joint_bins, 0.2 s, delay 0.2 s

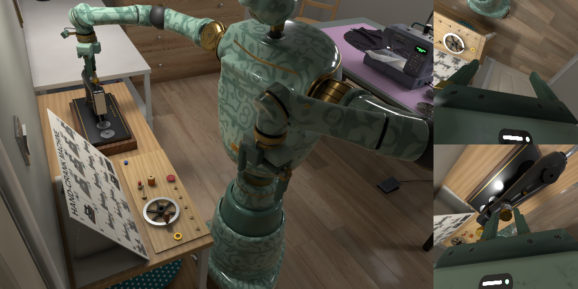R joints 36 87 -25 80 126 -115 -112, 374 -625 289, 1 1 -100, -63 -78 -2, 33. L joints 138 63 -115 131 146 -107 98, 338 258 381, 0 0 -100, 0 100 0, 110. Torso joints 366. Base. Camera 802 599 940, -53 -57 -63, -77 64 7

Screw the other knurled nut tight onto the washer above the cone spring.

124 129 130 128 128 132 76 31 128 128 128 128 128 128 128 255 128 128 128 128
